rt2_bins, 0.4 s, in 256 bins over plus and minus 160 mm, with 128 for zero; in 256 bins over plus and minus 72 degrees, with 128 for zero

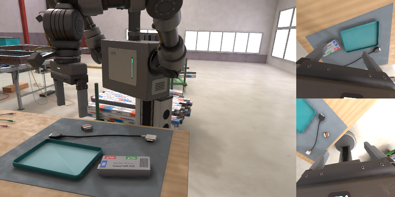R 372 -107 315, 0 0 -100, 0 -100 0, 110. L 559 296 208, 0 0 -100, 0 -100 0, 110. Base. Camera 813 809 404, -70 -65 -30, -68 73 3

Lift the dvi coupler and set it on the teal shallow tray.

0 128 130 125 129 128 121 93 127 126 127 128 127 127 93 128 128 128
